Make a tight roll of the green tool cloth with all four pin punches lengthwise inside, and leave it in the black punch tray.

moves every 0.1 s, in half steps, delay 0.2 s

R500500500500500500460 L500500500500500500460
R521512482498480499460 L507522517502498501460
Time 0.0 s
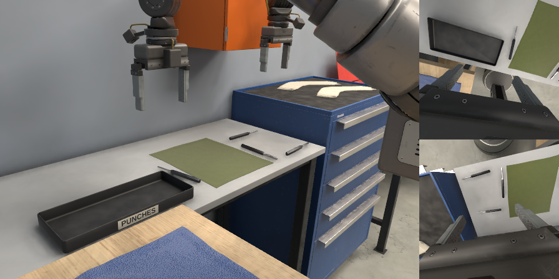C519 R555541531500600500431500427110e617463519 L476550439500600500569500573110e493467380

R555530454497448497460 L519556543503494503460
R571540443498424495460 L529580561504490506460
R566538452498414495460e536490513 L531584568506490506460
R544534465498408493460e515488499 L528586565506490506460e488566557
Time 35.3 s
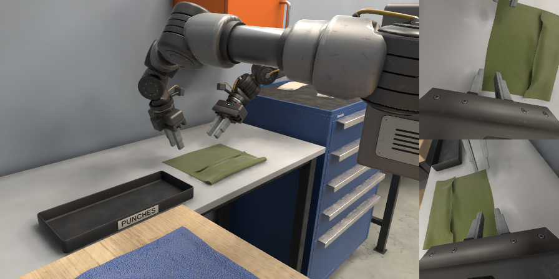C519 R506596524445566448431500573024e604524547 L480597499527593526568500427024e491512426

hold
R499518504500498500500 L500518500500496500500
R495536507500496500500 L499538502500494500500
R494542506500496500500 L499542502498494499500
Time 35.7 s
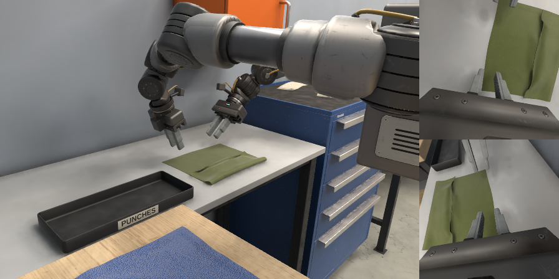C519 R506596524445566448431500573024e604524547 L480597499527593526568500427024e491512425

R497534503 L497532501
R500524500 L500522500
R503514499 L503514499
R500506500 L501506498502500501500
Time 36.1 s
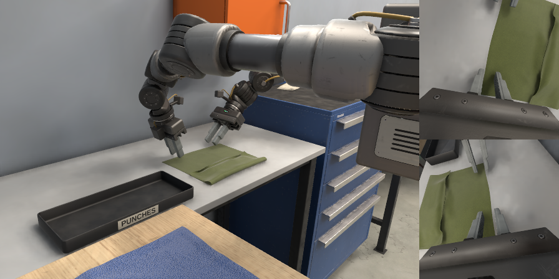C519 R505603525446566447430500571024e601529545 L479604499527593526571499429024e492517427

hold
hold
hold
R504504495500500500476 L503502497500500500476
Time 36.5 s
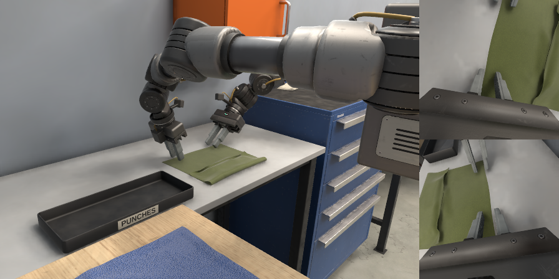C519 R505605525446565447430500571024e601530544 L480606499526593527571500429024e492519426

R508502490 L509502493
R510502489 L510502489
R510504491 L510502491
R506504496
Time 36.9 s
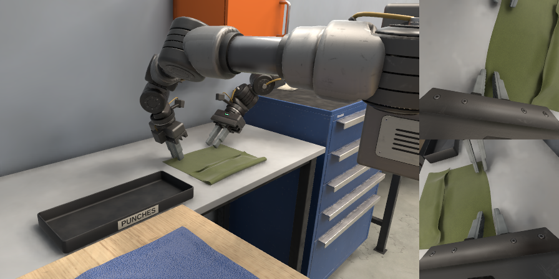C519 R506605524446565446430500571016e602530545 L481606498526593527571500429009e491518425

L503502499
hold
hold
R512484491 L510484491
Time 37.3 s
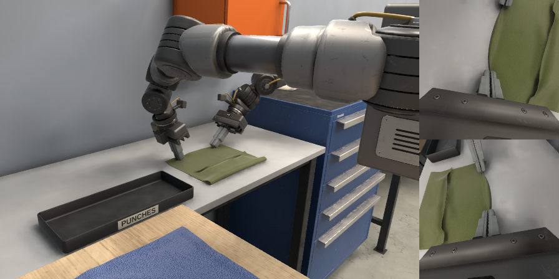C519 R507605523446565447430500571002e603530546 L482606497526593527571500429002e489518423

R522464480 L520464480
R534446465 L534446465
R547446453 L547444453
R558452444 L557452442e467458433
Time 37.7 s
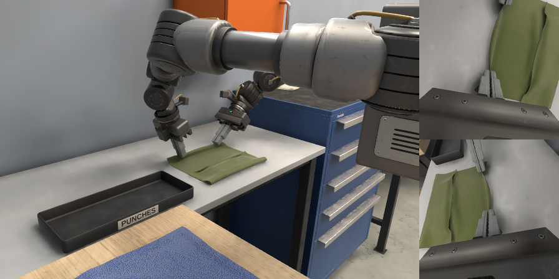C519 R510600520446565447430500571002e606527548 L484601494526593527571500430002e487515420

R565462438e551468523 L563462436e472464435
R569474431 L569472431
R570480429501500496500 L572480430
R573492426507500492500 L572494428
